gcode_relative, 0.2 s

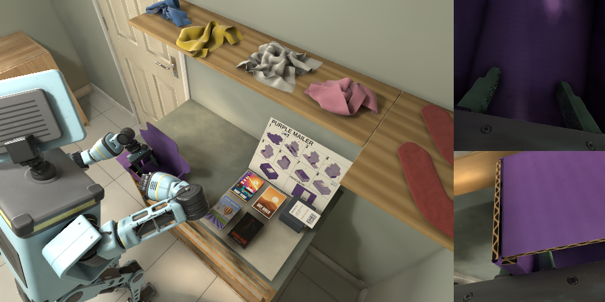R 452 -118 865, 52 0 -85, 0 100 0, 10. L 449 62 858, 0 -58 -82, -100 0 0, 72. Base. Camera 103 -748 2015, 47 40 -79, 65 -76 1

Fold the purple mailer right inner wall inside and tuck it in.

T1 G91 G1 X0.2 Y0.0 Z-3.0 A0.0 B0.0 C0.0 S8.3
